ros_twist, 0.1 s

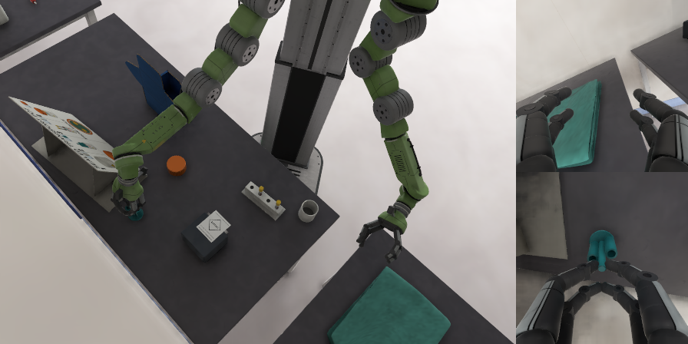R 633 -478 86, 30 -7 -95, 24 97 0, 6, tips 18 -11 146, 18 11 146, -18 4 144, -18 -7 144. L 558 357 122, 90 -38 -22, -44 -78 -45, 89, tips 18 53 146, 18 -52 147, -18 -52 147, -18 52 147. Base. Camera 1041 -38 1372, -46 -3 -89, -24 97 9

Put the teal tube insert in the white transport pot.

right_twist: {linear: {x: -0.023, y: 0.045, z: 0.110}, angular: {x: 0.05, y: 0.13, z: 0.17}}
right_gripper: {position: 0.000}
right_thumb: {thumb_x: 0.000, thumb_y: 0.000, thumb_z: 0.000}
right_index: {index_x: 0.000, index_y: 0.000, index_z: 0.000}
right_middle: {middle_x: 0.000, middle_y: 0.000, middle_z: 0.000}
right_ring: {ring_x: 0.000, ring_y: 0.000, ring_z: 0.000}
left_twist: {linear: {x: 0.000, y: 0.000, z: 0.000}, angular: {x: 0.00, y: 0.00, z: 0.00}}
left_gripper: {position: 0.090}
left_thumb: {thumb_x: 0.000, thumb_y: 0.000, thumb_z: 0.000}
left_index: {index_x: 0.000, index_y: 0.000, index_z: 0.000}
left_middle: {middle_x: 0.000, middle_y: 0.000, middle_z: 0.000}
left_ring: {ring_x: 0.000, ring_y: 0.000, ring_z: 0.000}
cmd_vel: {linear: {x: 0.000, y: 0.000}, angular: {z: 0.00}}
